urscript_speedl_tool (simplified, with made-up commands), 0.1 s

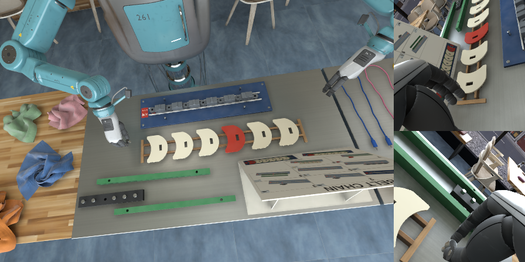R -332 649 231, 0 100 -1, 11 -1 -99, 2, tips 15 35 124, 16 59 126, 7 44 67. L 414 582 385, 0 100 0, 75 0 67, 56, tips 15 -11 124, 21 -82 126, 4 -83 125. Base. Camera 736, -9 93 37, 100 10 0

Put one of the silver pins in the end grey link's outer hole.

right: speedl(in_tool([0.130, -0.237, 0.001, 0.00, 0.00, 0.00]), a=5)
right: rq_move(254)
right: set_thumb([0.000, 0.000, 0.000])
right: set_index([0.000, 0.000, 0.000])
right: set_middle([0.000, 0.000, 0.000])
left: speedl(in_tool([0.000, 0.000, 0.000, 0.00, 0.00, 0.00]), a=5)
left: rq_move(105)
left: set_thumb([0.000, 0.000, 0.000])
left: set_index([0.000, 0.000, 0.000])
left: set_middle([0.000, 0.000, 0.000])
set_base([0.000, 0.000, 0.00])
